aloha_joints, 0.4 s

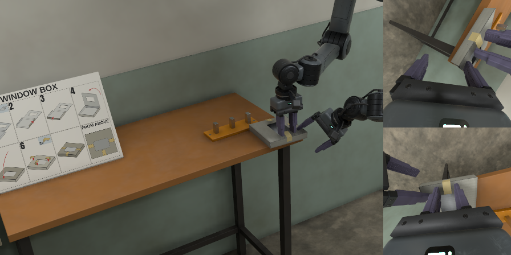R joints 7 5 -30 93 47 -101 81, 429 -140 842, 0 0 -100, 99 -14 0, 34. L joints 28 23 -88 90 -2 -25 -51, 352 -112 798, 35 -67 -66, 31 -58 75, 87. Torso joints 523. Base. Camera 1454 1162 1709, -41 -79 -45, -86 50 -9
[0.485, 0.396, -1.538, 1.571, -0.029, -0.444, -0.898, 0.92, 0.124, 0.083, -0.526, 1.629, 0.816, -1.758, 1.417, 0.37, 0.523, 0.000, 0.000, 0.000]

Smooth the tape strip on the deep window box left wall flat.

[0.486, 0.393, -1.538, 1.565, -0.044, -0.454, -0.892, 0.91, 0.121, 0.074, -0.518, 1.616, 0.814, -1.743, 1.408, 0.17, 0.523, 0.000, 0.000, 0.000]
